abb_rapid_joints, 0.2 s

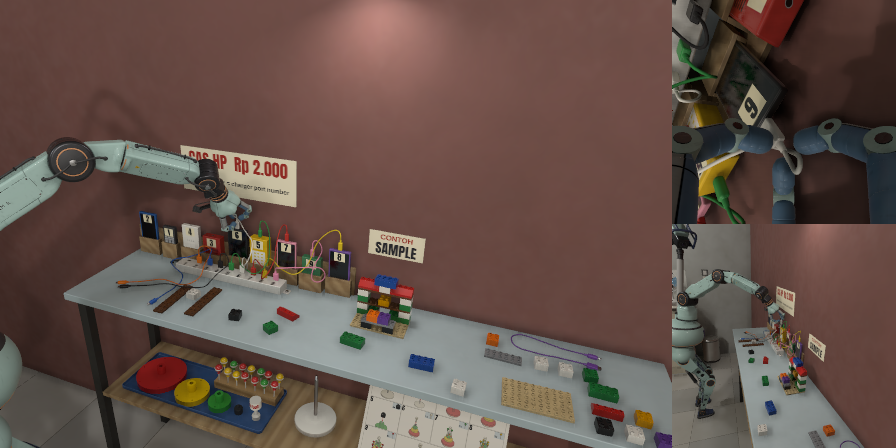R joints 48 48 58 40 44 -59, 573 -513 192, 59 -12 -80, 78 -15 61, 19, tips 0 -18 133, 15 9 132, -14 8 132. Torso joints 281. Base. Camera -843 -1049 829, 91 13 -39, 16 -99 4
MoveAbsJ [48.3,48.3,57.7,39.5,43.7,-58.7], vmax, fine, tool0;
g_MoveTo 18.5;
Set_thumb [0.0,-18.1,132.5];
Set_index [14.8,8.5,132.1];
Set_middle [-14.5,8.1,131.6];
Set_torso [281.5];
Set_base [0.0,0.0,0.0];

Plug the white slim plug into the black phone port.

MoveAbsJ [48.9,46.3,59.9,40.0,43.8,-59.6], vmax, fine, tool0;
g_MoveTo 25.0;
Set_thumb [0.0,-19.4,132.9];
Set_index [17.2,9.9,132.6];
Set_middle [-17.2,10.1,132.8];
Set_base [0.0,0.2,0.0];
